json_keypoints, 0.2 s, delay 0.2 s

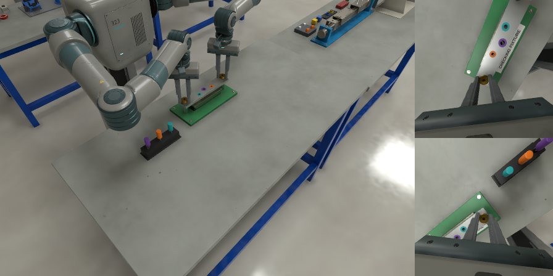R 419 -12 92, 1 0 -100, -80 -60 -1, 25. L 444 218 92, 0 0 -100, -90 -44 0, 25. Base. Camera 1040 -630 843, -41 51 -75, 78 63 0
{"right": {"points": [418.3, -11.9, 211.8, 436.9, 1.9, 91.9, 400.9, -25.3, 91.7]}, "left": {"points": [443.3, 218.1, 211.8, 423.3, 208.0, 91.7, 463.8, 227.8, 91.8]}, "base": [0.0, 0.0, 0.000]}

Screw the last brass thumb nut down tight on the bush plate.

{"right": {"points": [417.0, -12.4, 212.2, 429.2, 12.8, 92.2, 405.4, -37.1, 92.1]}, "left": {"points": [442.9, 218.0, 211.8, 425.4, 194.4, 91.8, 460.5, 241.1, 91.8]}, "base": [0.1, 0.0, 0.000]}
